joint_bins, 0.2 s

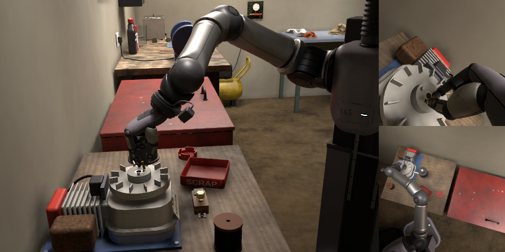R joints 128 35 39 81 86 66 -92, 613 -264 159, 0 0 -100, 68 -73 0, 0, tips 13 33 104, 14 46 106, 5 38 54, -8 36 48. Torso joints 726. Base. Camera 1072 286 502, -70 -63 -35, -66 75 -3

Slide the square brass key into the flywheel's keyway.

128 128 128 128 127 127 128 0 128 128 128 128 128 128 128 128 128 128 128 128 128 128 128 128
